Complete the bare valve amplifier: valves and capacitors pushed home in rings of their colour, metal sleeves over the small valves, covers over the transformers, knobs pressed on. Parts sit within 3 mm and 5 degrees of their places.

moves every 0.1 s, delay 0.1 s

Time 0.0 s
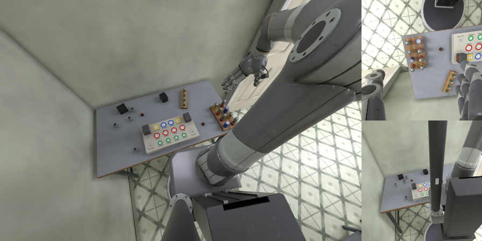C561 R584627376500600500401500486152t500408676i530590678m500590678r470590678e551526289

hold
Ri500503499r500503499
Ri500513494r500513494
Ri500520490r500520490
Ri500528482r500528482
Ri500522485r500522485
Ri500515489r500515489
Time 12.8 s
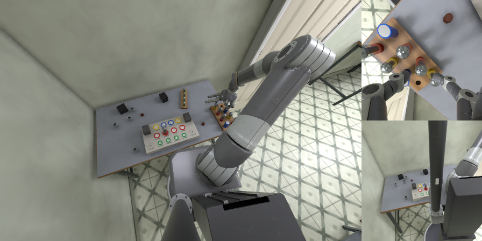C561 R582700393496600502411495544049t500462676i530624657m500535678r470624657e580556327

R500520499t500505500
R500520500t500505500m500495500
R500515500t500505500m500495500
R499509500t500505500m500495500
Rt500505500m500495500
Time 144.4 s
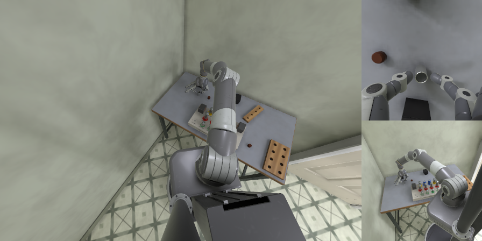C561 R544723452495600500401495511035t500470676i530625657m500529678r470625657e553608365

R500503500t500505500m500496500
Rt500505500m500496500
Rt500505500m500496500
Rt500501500m500501500
Rt500502499i500497502m500496499r500498501
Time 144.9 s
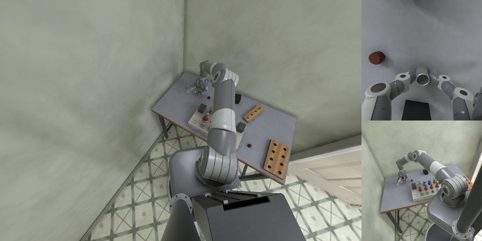C561 R544725453495600500401495511024t500476676i530625657m500524678r470625657e552609365

R500498499t500503499i500493506m500494498r500495505
R500487499t500504499i500493506m500493498r500493506
R501473497i500492506r500492506
R504463485i500492506r500492506
R507460472500499500500i500492506r500493505e520446482
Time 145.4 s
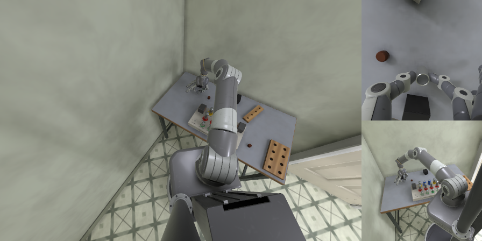C561 R544717451496600501401496510023t500477676i530616664m500523678r470616664e553604364

R510462462i500492505r500492505
R512467454i500493504r500493504
R513472448
R514475444499499500500i500498502r500497502
R515477441
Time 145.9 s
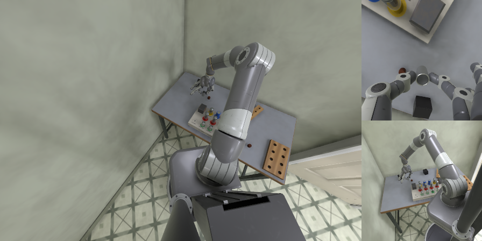C561 R550698427496600502401496509023t500477676i530606670m500523678r470607670e564573350

R515479440
R515480440498499501500
R515480440i500501499
R516481439
R516481439499499500500
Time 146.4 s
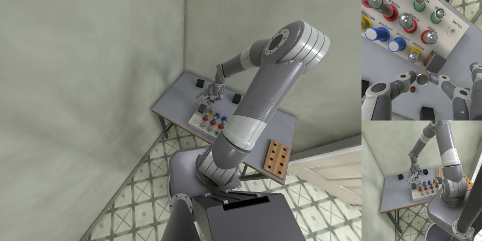C561 R558687394496600501400496508023t500477676i530606671m500523678r470606671e568549327

R515482439i500499500
R515485439
R516492439499499501500
R516500438
R514515446
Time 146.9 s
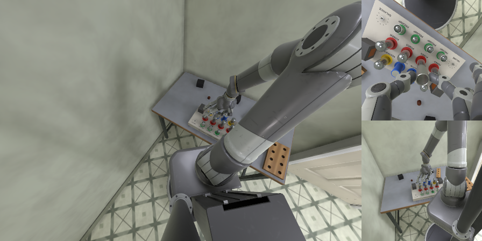C561 R566680360496600502400496506023t500477676i530605671m500523678r470605671e565533301

R509534462e518509504
R505541480498499500500e523517521
R503535493e516517526
R500521498e508511520
R499508499e502504510
